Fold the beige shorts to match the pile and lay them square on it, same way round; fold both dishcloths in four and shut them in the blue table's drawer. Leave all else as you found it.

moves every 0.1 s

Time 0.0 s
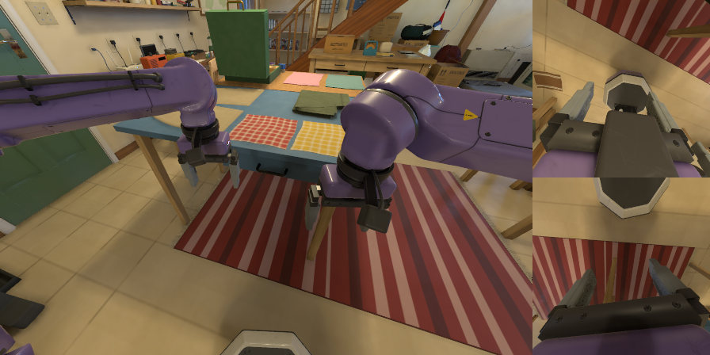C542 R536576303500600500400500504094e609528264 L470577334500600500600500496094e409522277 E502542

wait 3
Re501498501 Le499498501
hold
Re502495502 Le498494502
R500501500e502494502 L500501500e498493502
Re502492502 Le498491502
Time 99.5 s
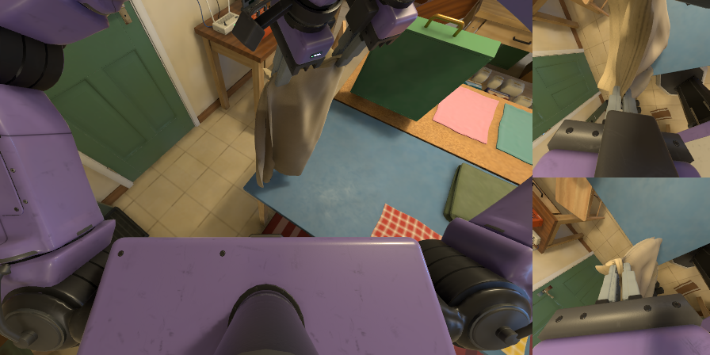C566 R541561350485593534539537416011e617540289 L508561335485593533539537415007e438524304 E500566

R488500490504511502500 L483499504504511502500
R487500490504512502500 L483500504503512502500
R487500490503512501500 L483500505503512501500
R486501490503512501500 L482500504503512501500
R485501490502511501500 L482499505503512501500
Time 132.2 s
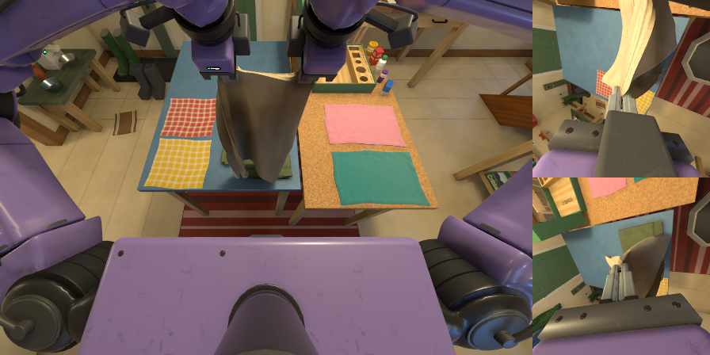C566 R521561335500588547499547412004e601530290 L485561335500588547499547412007e405540300 E500566

hold
hold
hold
hold
hold
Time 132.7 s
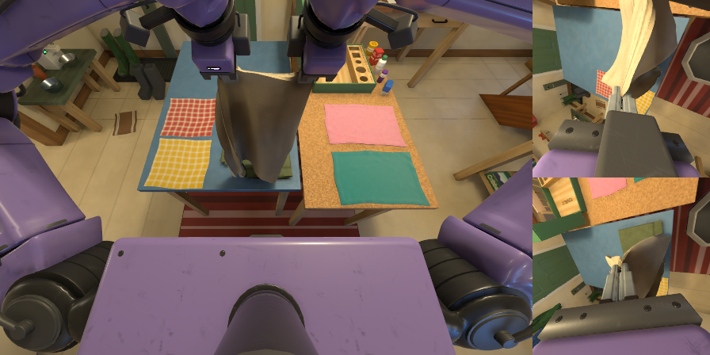C566 R521561335500588547499547412004e601530290 L485561335500588547499547412007e405540300 E500566

hold
hold
hold
hold
hold
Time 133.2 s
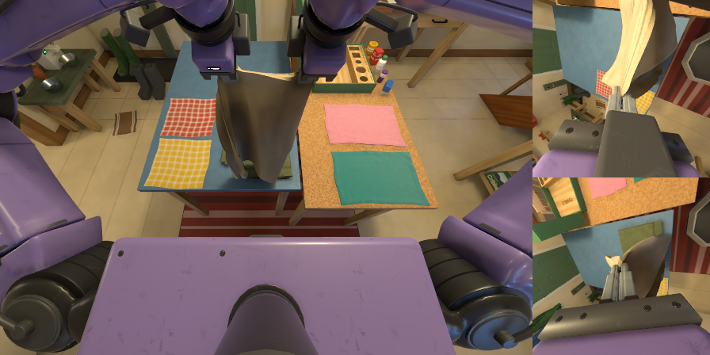C566 R521561335500588547499547412004e601530290 L485561335500588547499547412007e405540300 E500566

hold
hold
hold
hold
hold
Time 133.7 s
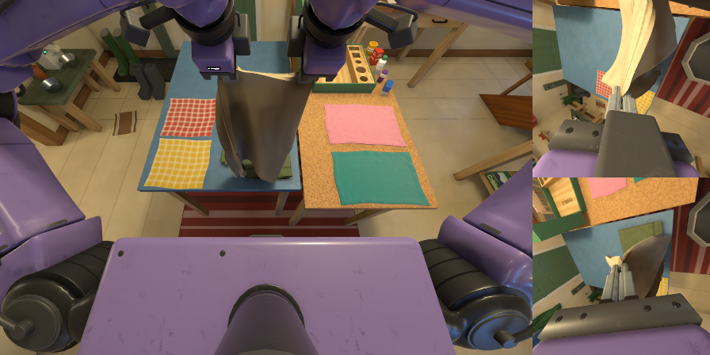C566 R521561335500588547499547412004e601530290 L485561335500588547499547412007e405540300 E500566

hold
hold
hold
hold
hold
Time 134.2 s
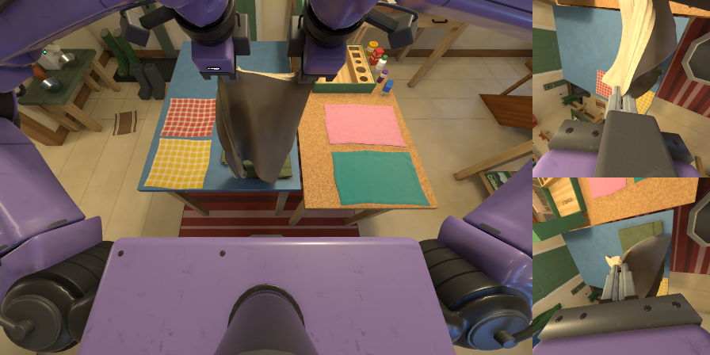C566 R521561335500588547499547412004e601530290 L485561335500588547499547412007e405540300 E500566

hold
hold
R497501502 L497501502
R494500505500501499500 L493501504500501500500
R490500509 L488501508
R486500512 L484501511
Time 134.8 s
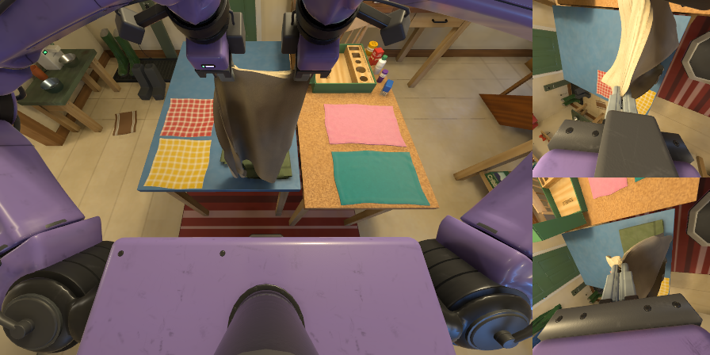C566 R518561337501588547499547412004e598530291 L482561337501588547498547412007e404541300 E500566

R481501514500499500500 L480501515
R478501516 L478501517500499500500
R477501518 L477501518
R477501520 L476500518e489510497
R477501519 L477501518501499500500
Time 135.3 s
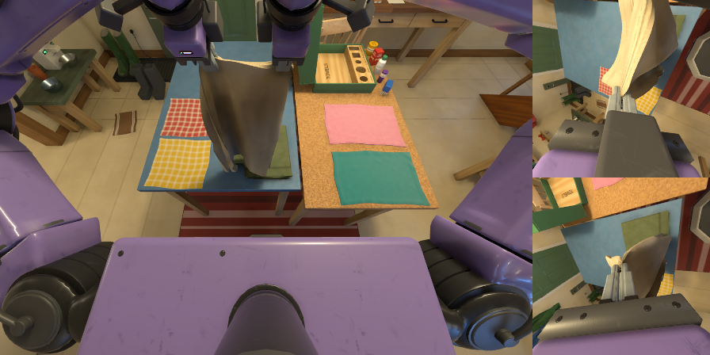C566 R509561344500589546499546411004e590529295 L473561344501589546499546411007e399545298 E500566

R478501518 L478501517
R481501516 L480501516
R484500515501499500500 L483500514
R486500513 L486500512
R488500511 L488500510
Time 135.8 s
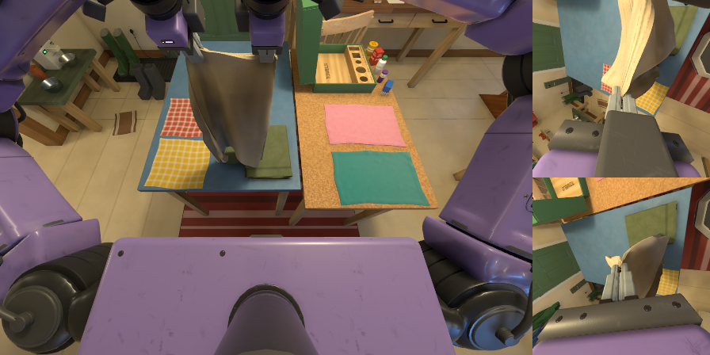C566 R502561351500588547500547412004e581528299 L466561351501588547500547412007e395550297 E500566

R491501509 L491500508500499500500
R494501507 L493501507
R497503506 L496502506
R499505504 L499505504
R501509504 L500509503e501506503
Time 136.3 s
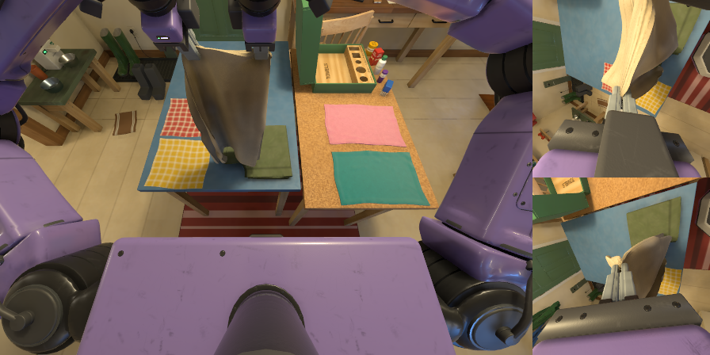C566 R499562354500588547500547412004e578529300 L463562354500588547500547412007e394551297 E500566

R501513503 L500513502
R501516502 L500515502
R500516501 L500515502
R501513500 L501513500
R503510500 L502511499
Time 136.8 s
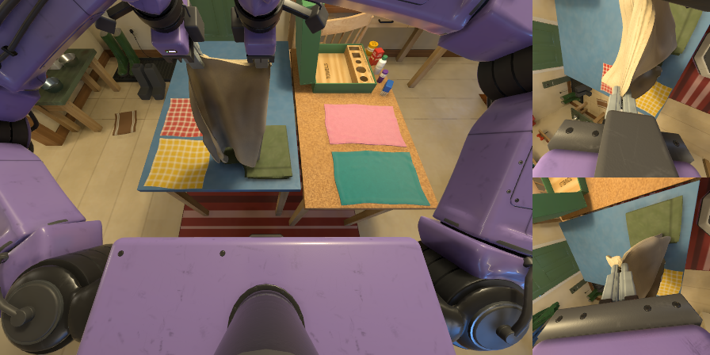C566 R500568355500588547500547412004e578531302 L464568355500588547500547412007e394555298 E500566

R506508499 L506508498
R510508498 L509508498
R514508497 L513507498
R517507497 L516507498
R520506497 L520506497
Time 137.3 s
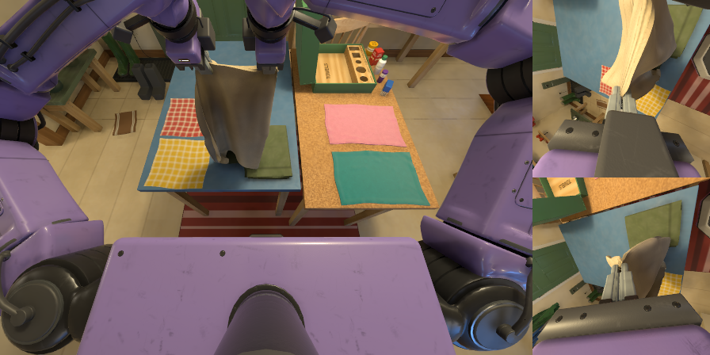C566 R504571354500588547500547412004e583533302 L468571354500588547500547412007e395555299 E500566

R523506496 L523506496e515495510
R526505496 L526505495e518496512
R528505495 L528505495
R530504495 L529504495
R529503494 L528503494
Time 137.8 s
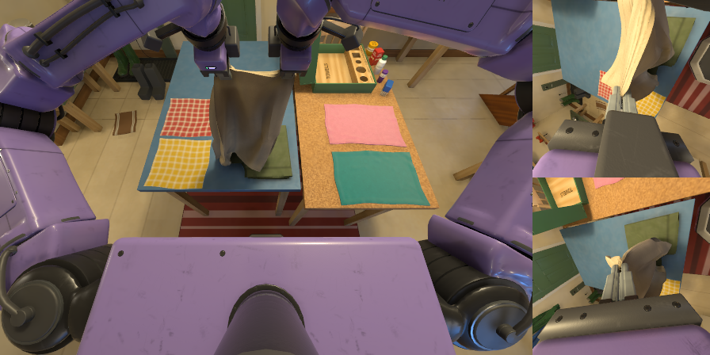C566 R516572352500588547500547412004e593535299 L480573352500588547500547412007e402553304 E500566

R527502494 L526502494
R523502494 L522501495
R518502496 L518501496
R513501497 L513501497
R508501498 L507501498
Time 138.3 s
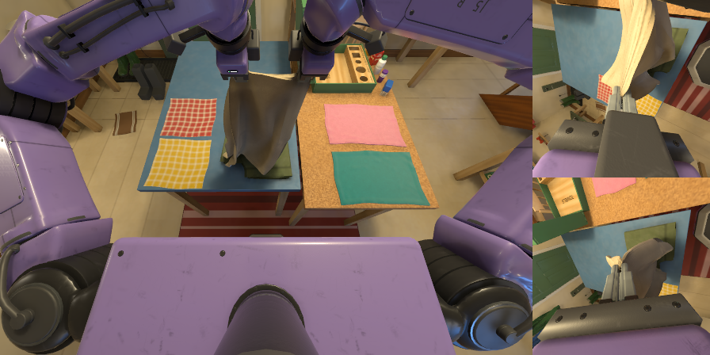C566 R524573350500588547500547412004e601537294 L488573350500588547500547412007e409550307 E500566

hold
hold
hold
hold
hold
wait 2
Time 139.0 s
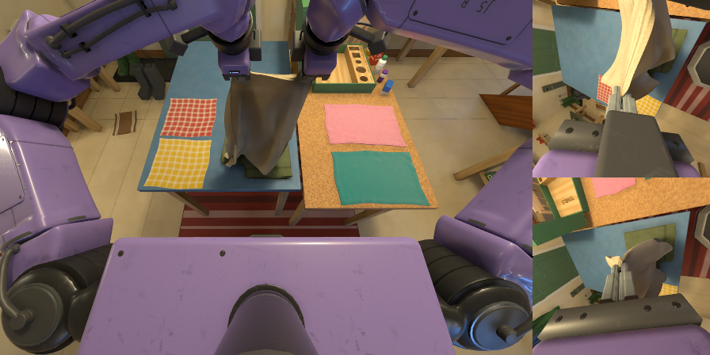C566 R525573350500588547500547412004e602537294 L488573350500588547500547412007e410550307 E500566

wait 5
R502501500 L502501500e504500502
R505501501 L504502500
R508502501 L507502501
R511502502 L510502502
R514503502 L513503502
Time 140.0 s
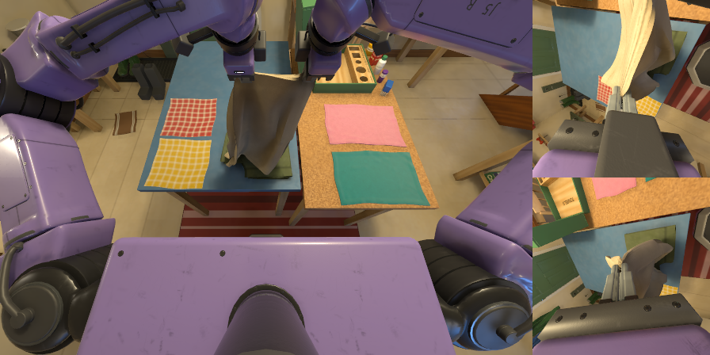C566 R527573351500588547500547412004e604538293 L490573351500588547500547412007e412550308 E500566

R516503503 L515503503
R518504504 L517504503
R519504504 L519504504
R520504504 L519504504e520498506
R520504504 L519504504e520499506
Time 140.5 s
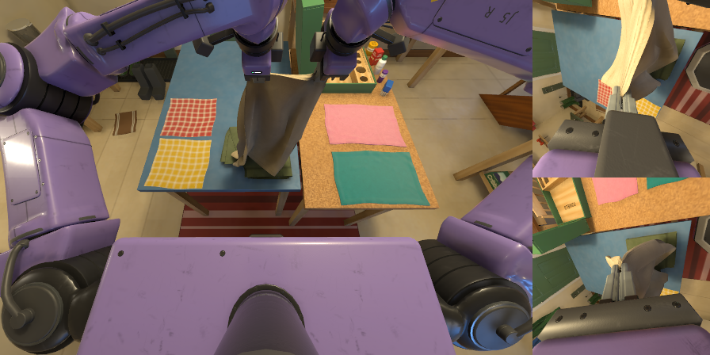C566 R535575353500588547500547412004e609540290 L499575352500588547500547412007e418550310 E500566

R520504504 L519504504e521500506
R518503504 L518503504
R516503503 L515503503
R513502503 L512503503
R510502502 L509503502
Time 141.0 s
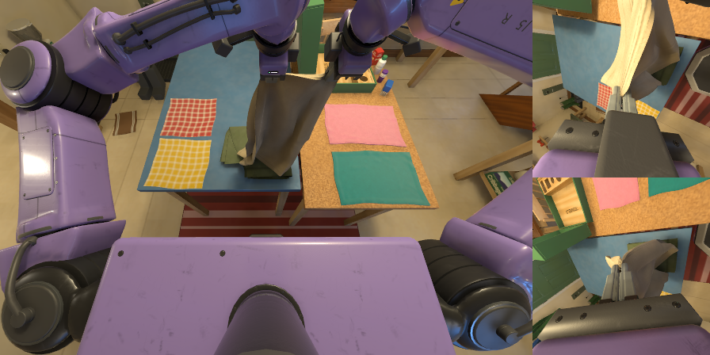C566 R542576354500588547500547412004e613543287 L506576354500588547500547412007e425550312 E500566

R507502501 L507502501
R505502500
R502501500
hold
hold
hold
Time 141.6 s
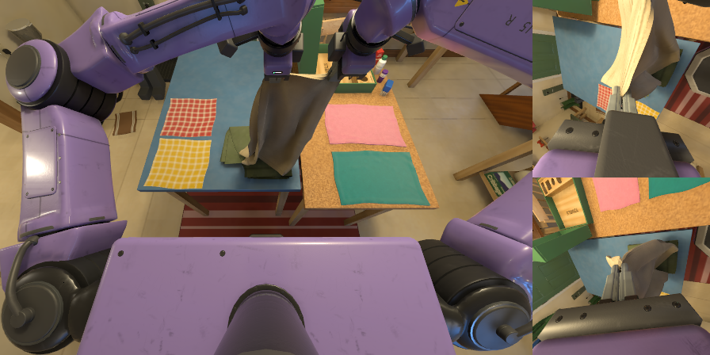C566 R543576355500588547500547412004e614543286 L507576354500588547500547412007e427550313 E500566

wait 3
R500503502 L499503502500499501500
R499506505 L497505505
R497509509 L496508510
R496512512 L495511513
R494515516 L493515517e499514504
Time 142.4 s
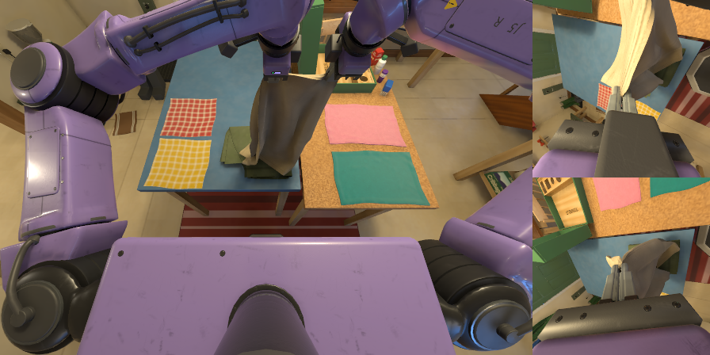C566 R542578357500588547500547412004e613544288 L506578357499588547500547412007e427551313 E500566

R494518520 L492517520
R492520523 L491520523
R491522524 L490521525501500500500
R490523525 L489522525
R491523525500500500500 L489522525e496517502
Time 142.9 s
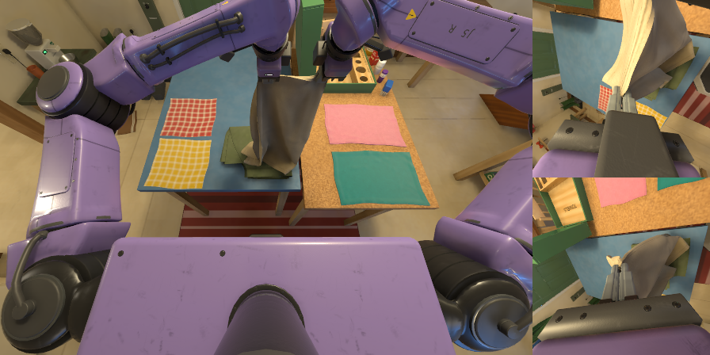C566 R539586366500588547500547412004e608546294 L503586366499588547500547412007e426559315 E500566

R490523525 L488522525e497518502
R490523525 L489522525
R490523525 L488522525
R490524524 L488523525
R489523524 L487523525
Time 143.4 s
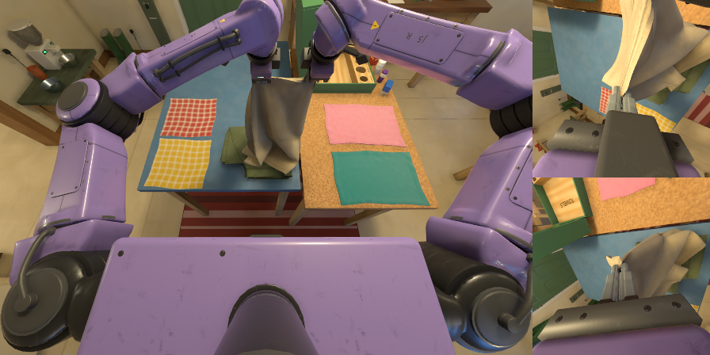C566 R535596377500589546500546411004e602550301 L498596377499588547500547412007e425567315 E500566

R489523524 L487522525e500514501
R488523525 L487522524
R488523524 L487522524
R488524524 L486523524
R488523524 L486523524
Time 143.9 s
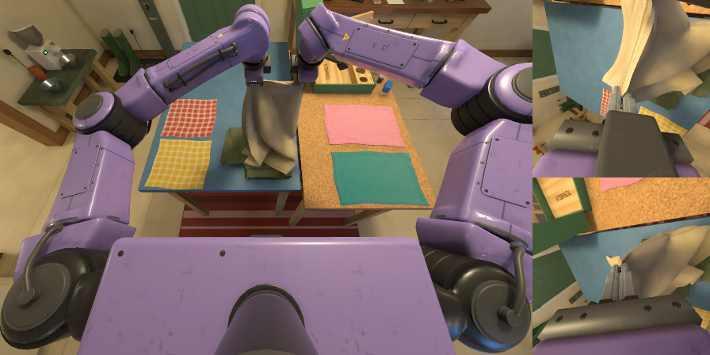C566 R530606388500589546500546411004e593555308 L493606388500588547500547412007e425574316 E500566

R488523524 L486522524e502511500
R487523523 L486522524
R488523522 L486521523
R488521521 L486519521
R490518518 L488517518
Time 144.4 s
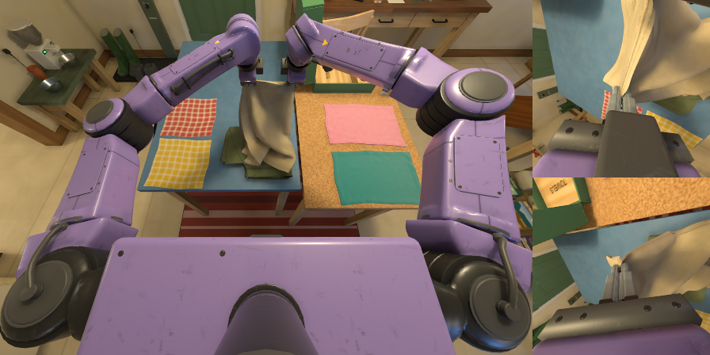C566 R524614397500589546500546411004e583561312 L488614398499588547500547412007e426577316 E500566

R492515515 L490515515
R494511511 L492511512
R496509508 L494508509
R498506505 L496505505
hold
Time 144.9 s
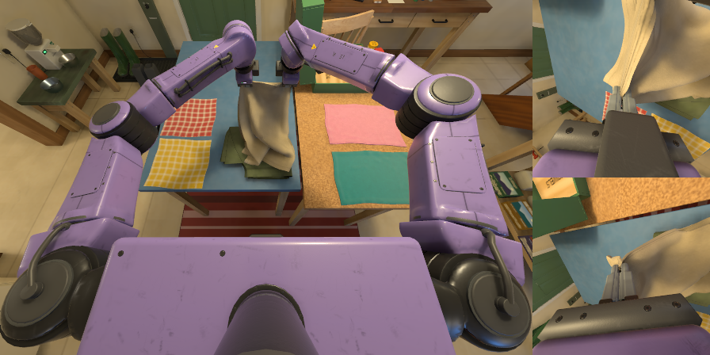C566 R521619402500589546500546411004e577564315 L485619403500588547500547412007e428579316 E500566

hold
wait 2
R501501500
R501499499 L499498499500500500500
R500495496500501499500 L499495496500501500500
R500489492 L499489493e494497499
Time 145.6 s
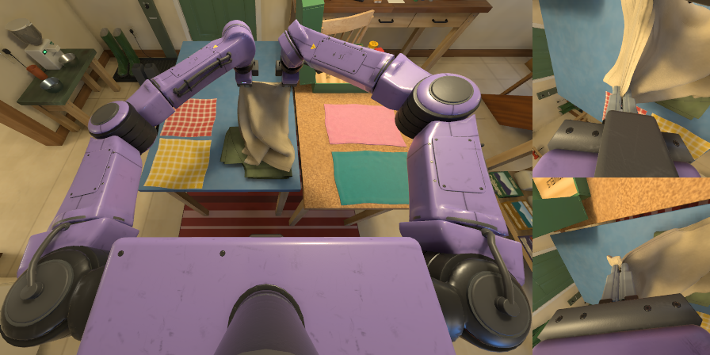C566 R521618402500589547500547411004e577564314 L485618402500588547500547412007e427579316 E500566

R500484488 L500484488e492494499
R501478484 L500478484e491492499
R501474480 L500474480e489488499
R501470477 L500470477499500500500e488486498
R501468474 L500466474e488483498
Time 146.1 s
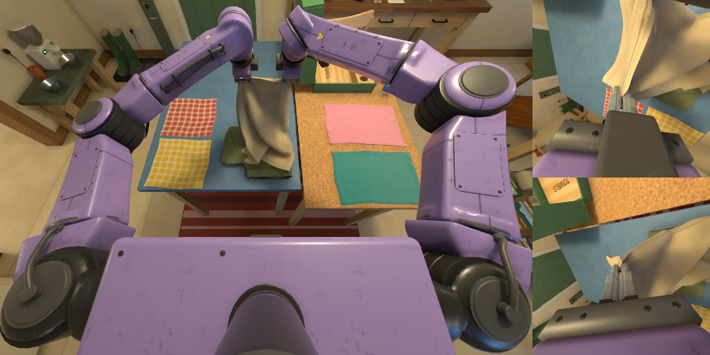C566 R521608394501588547500547412004e582558312 L485608395500588547499547412007e422576315 E500566

R500466472499500500500 L500465472
R500466471 L500465470499499501500
R500466470 L500466469
R500467469498500500500 L500467469e491477496
R500469469 L500468469498500500500e492480496
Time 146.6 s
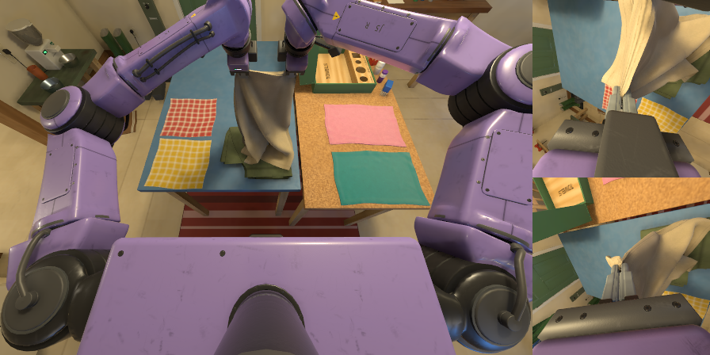C566 R521593382500589546500546411004e588549308 L485593382500589546500546411007e417568313 E500566

R500470468 L500469469
R500470468498499500500 L500469468498500500500
R500471467 L500470467498500500500
R501470467497500500500 L500470466
R501470466497500499500 L500469466497500500500e496473493
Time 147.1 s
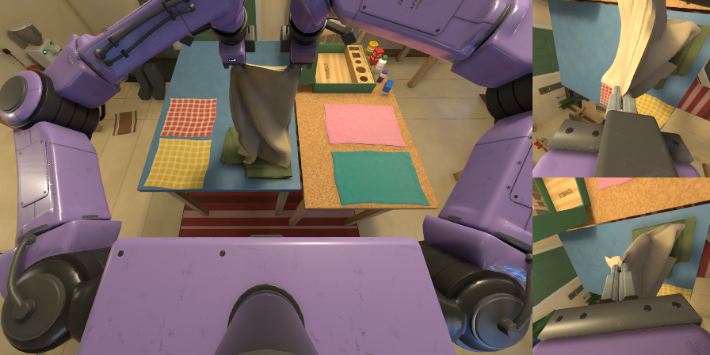C566 R521580369500590544500544410004e593542303 L485580369500590544500544410007e413559311 E500566

R500469465496500499500 L500469465496499500500e498471492
R499469464496500499500 L500468465495499500500e499470491
R500470464495500500500 L500469464495500501500e499468489
R500471463495500500500 L501470463495500501500e499468488
R501474463494500500500 L501472462494500500500e500468487
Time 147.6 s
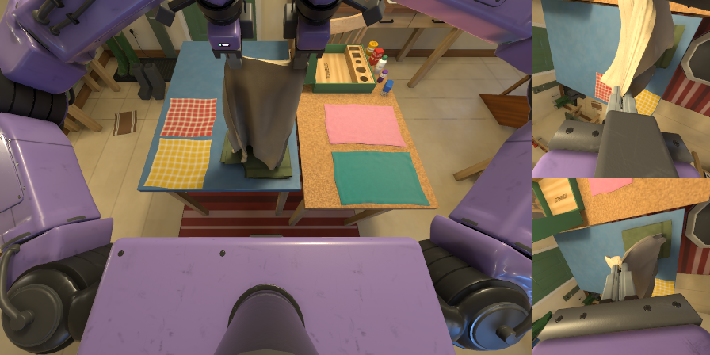C566 R521567354500592539500539408004e595534297 L485567354500592539500539408007e411548307 E500566

R500477463494500500500 L501476462494500500500e499470486
R501482464494500500500 L500482463493500500500e498474486
R500488464494500499500 L500488464494500500500e497477486
R501493465494500499500 L501492465494500500500e497480487
R501497466494501499500 L501496465494500500500e497483488
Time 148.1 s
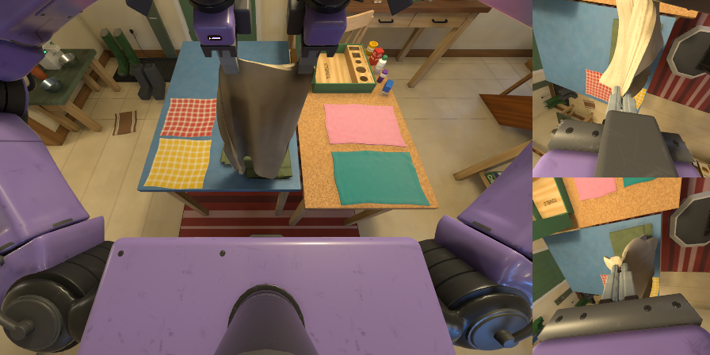C566 R521560338500595531501531405004e597530292 L485560339500595531500531405007e409539302 E500566

R501499466494500500500 L501498465494500500500e497485489
R501499467494500500500 L501499466494500500500e497486489
R501499467494500500500 L501499467494500500500e497486489
R501500467494500500500 L501499467494500500500e498486489
R501500467494500500500 L501499467494500500500e498487489
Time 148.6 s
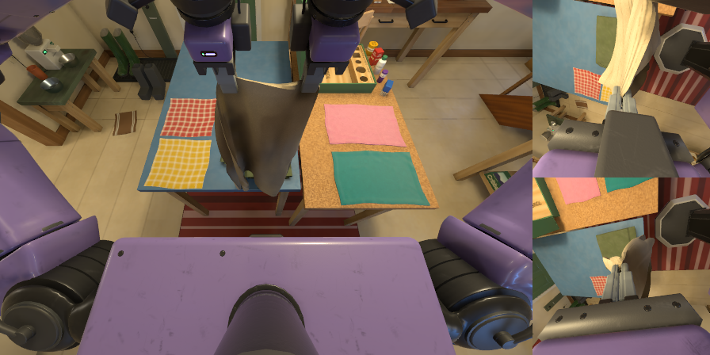C566 R521560324500597523500523403004e599529289 L485559324500597523500523403007e407534297 E500566

R501500467494500500500 L501500467494500500500e498488489
R501500467494500500500 L501500467494500500500e498489490
R501500468494500500500 L500500467494500500500e499489490
R501501469495500500500 L500500469494500500500e499489490
R501500471495500500500 L500500471494500500500e499490491
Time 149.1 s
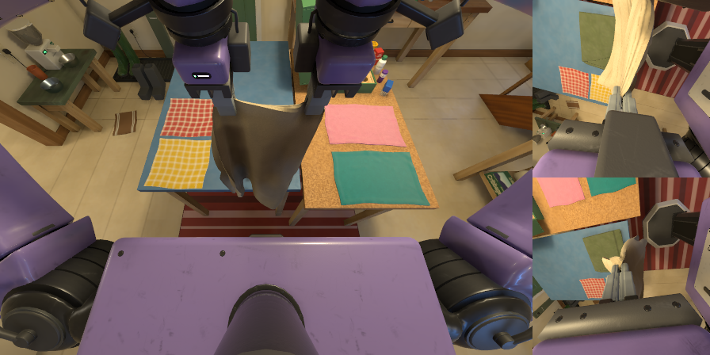C566 R522559311500599515500515401004e601528288 L486559311500599515500515401007e406530294 E500566

R500501473495500499500 L501501474495500500500e500491492
R500501477495500499500 L501501477496500500500e501492493
R500501482496500499500 L501501482496500500500e501494494
R500501487497500500500 L500500486e501495495
R501501491 L500500491
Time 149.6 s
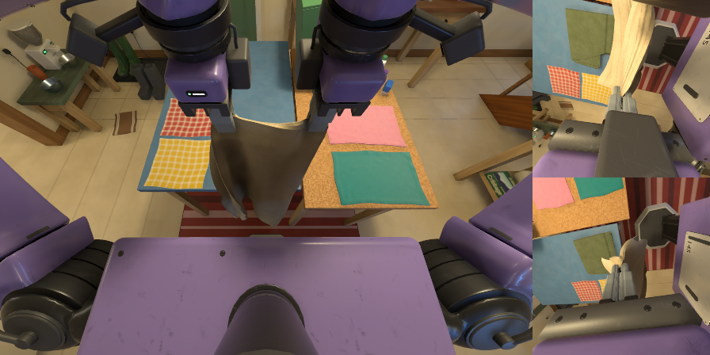C566 R522559303501599510500510401004e602528287 L486559303500600510500510400007e405528291 E500566

hold
L500501498
hold
hold
hold
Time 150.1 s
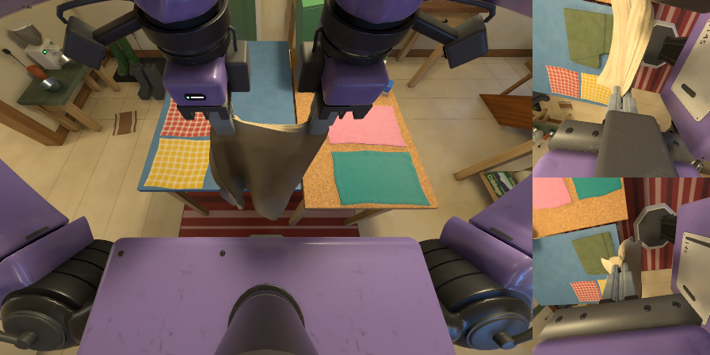C566 R522559301500600509500509400004e602528287 L486559301500600509500509400007e405528291 E500566

R499501499
R499501498 L499501499
L498501498
hold
R499501499 L499501499
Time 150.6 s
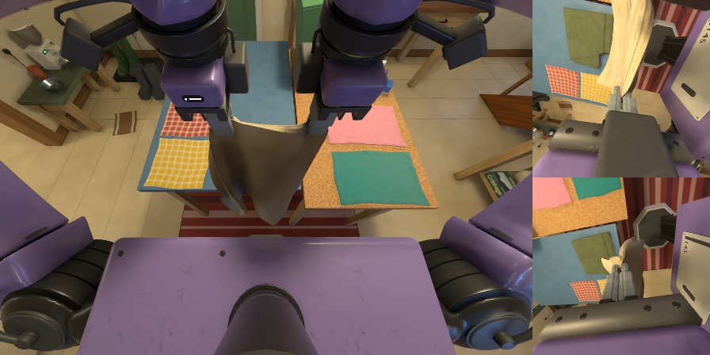C566 R522559301500600509500509400004e602528287 L485559301500600509500509400007e405528291 E500566

hold
hold
hold
hold
hold
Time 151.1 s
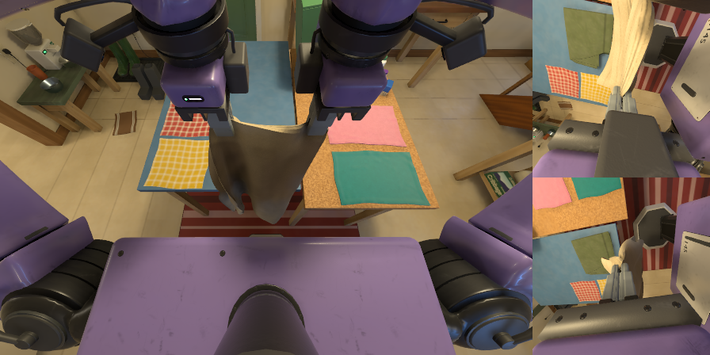C566 R521559301500600509500509400004e601528287 L485559301500600509500509400007e405528291 E500566

hold
hold
hold
hold
hold
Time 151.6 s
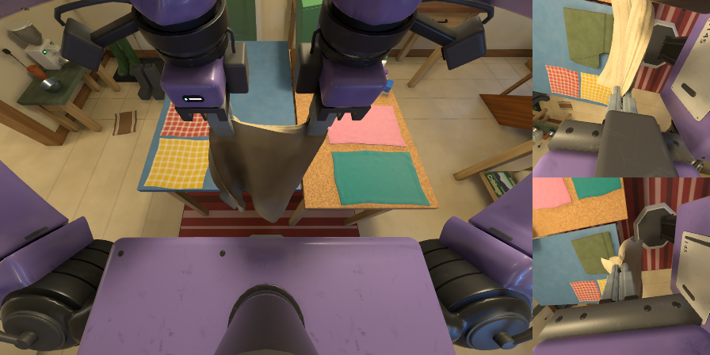C566 R521559301500600509500509400004e601528287 L485559301500600509500509400007e405528291 E500566

hold
hold
hold
hold
hold
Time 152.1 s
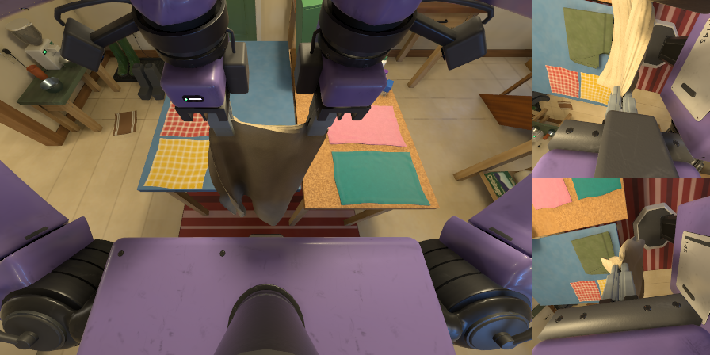C566 R521559301500600509500509400004e601528287 L485559301500600509500509400007e405528291 E500566

hold
hold
hold
hold
hold
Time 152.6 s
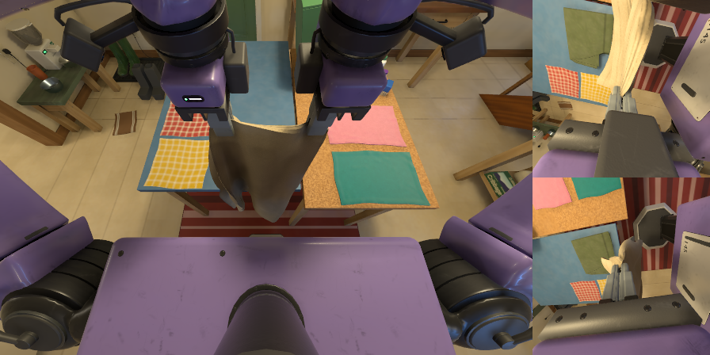C566 R521559301500600509500509400004e601528287 L485559301500600509500509400007e405528291 E500566

hold
hold
hold
hold
hold
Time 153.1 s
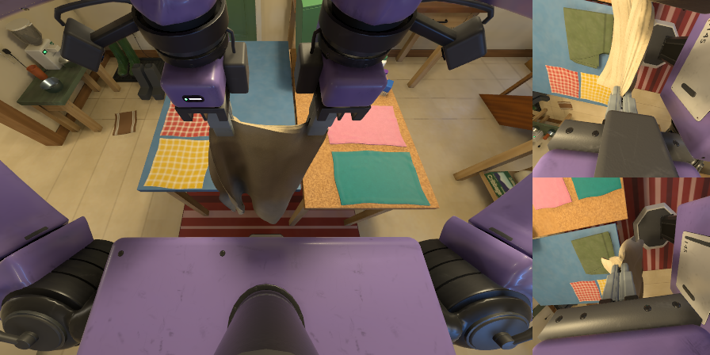C566 R521559301500600509500509400004e601528287 L485559301500600509500509400007e405528291 E500566

hold
hold
hold
hold
hold
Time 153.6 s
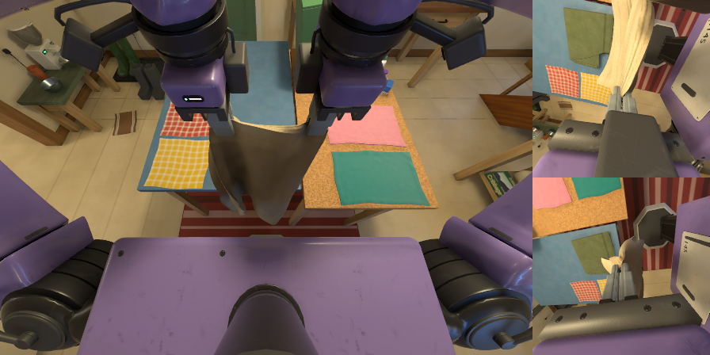C566 R521559301500600509500509400004e601528287 L485559301500600509500509400007e405528291 E500566

hold
hold
hold
hold
R500505500 L500505500
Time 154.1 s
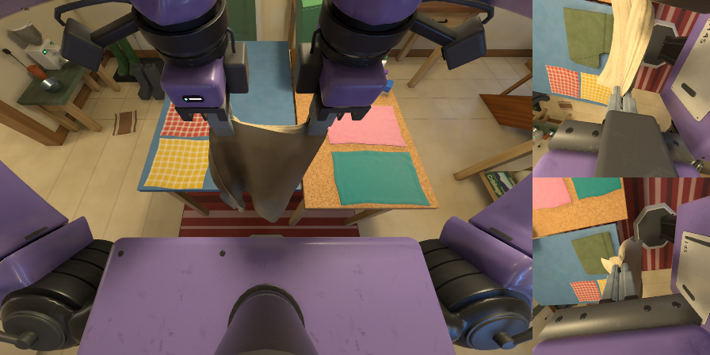C566 R521559301500600509500509400004e601528287 L485559301500600509500509400007e405528291 E500566

R501510500 L500510500
R501517500 L500518499499500501500
R501523500 L500523500
R501530500499501501500 L500530500e498512509
R501535500 L500535500e496516511
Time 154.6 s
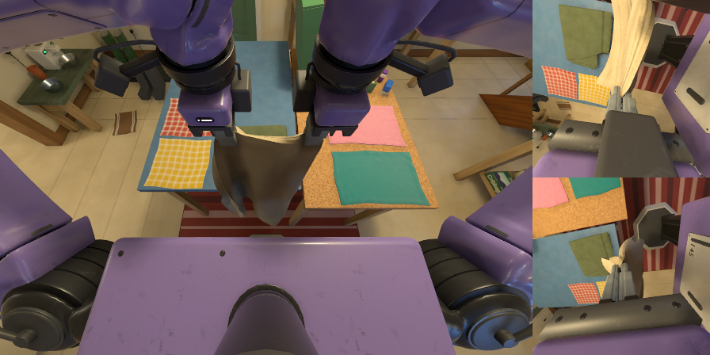C566 R522568301500600509500509400004e603531289 L485568301499600509500509400007e404531293 E500566

R500540500 L500540499e496519512
R500543500 L500543500e496519511
R500544499 L500544500e497519511
R501544499 L500544500e497520511
R501543500 L500543500e498520510
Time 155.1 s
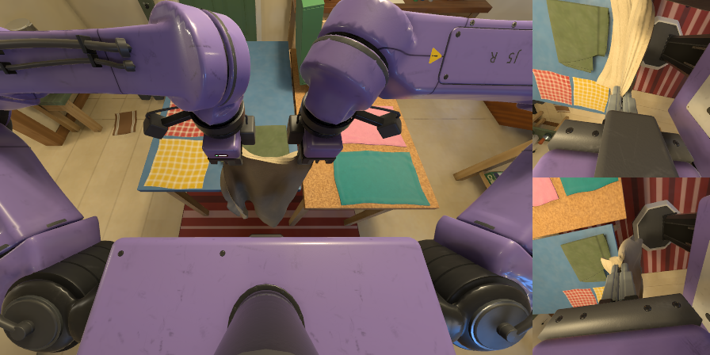C566 R522584301500600508499508400004e605539293 L486584301499600508500508400007e403541299 E500566

R501543500 L500543500e498521510
R500542500 L499542500e498521509
R500542500 L499542500e499522509
R500542500 L499542500
R500542500 L500542500
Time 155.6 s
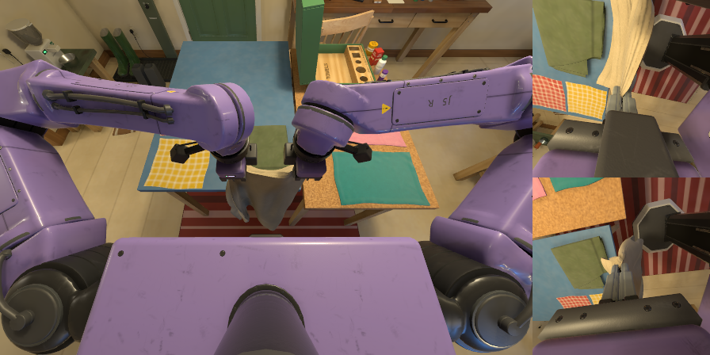C566 R522604301500600508499508400004e606547297 L486604301499600508500508400007e402551303 E500566

R501542501 L500541500
R501542501 L500541501e499522506
R501542501 L499542501e500527506
R500543502501500500500 L499543502
R500544503 L499544503501500500500
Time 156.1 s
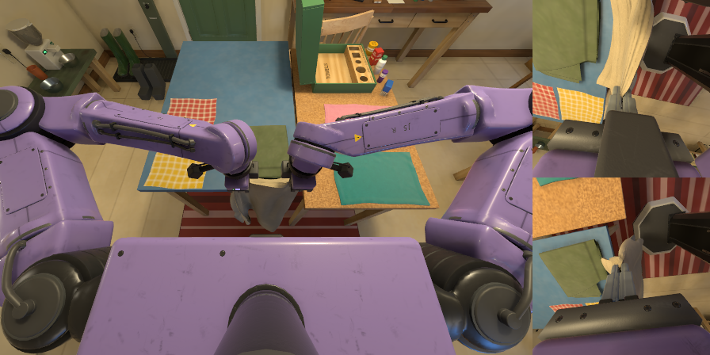C566 R522622302500600509499509400004e605554300 L485622302499600508500508400007e403562306 E500566

R500544503502499500500 L499544504502500500500
R500543504 L499543504e501525502
R500541505502500500500 L499542505502499500500
R500539506502500499500 L499540506502499500500
R500537507503500499500 L499537507503500500500e500523499
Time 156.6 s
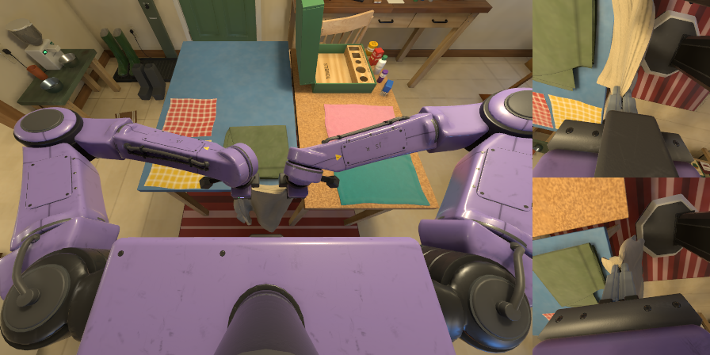C566 R522640304500599511500511401004e602562304 L485640304499599511501511401007e403574307 E500566

R500533508 L499533507
R501530508503500500500 L499529508503500500500
R501525511 L499525511503500500500
R501522513503501500500 L499522514503500500500
R500520519503500500500 L498520519503500500500
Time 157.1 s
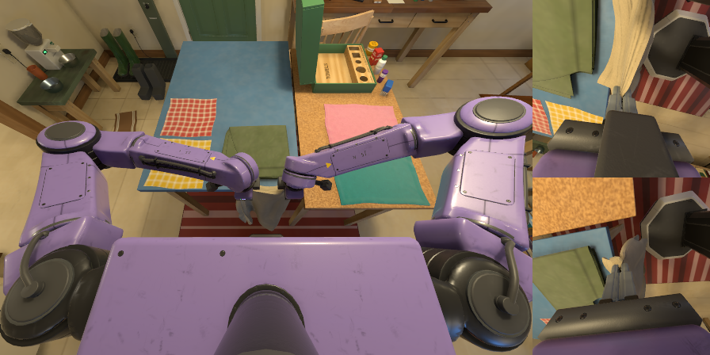C566 R522650307500599514500514401004e600568306 L485650307500599514500514401007e403582307 E500566

R500518523504500500500 L498518523504500500500e500507498
R499515528504500500500 L498515527504499500500e499507498
R500512530505501500500 L498512529504500500500e500506498
R500508531505500500500 L498507530505500500500e499501499
R500504530505500500500 L498504530505500500500e500498500
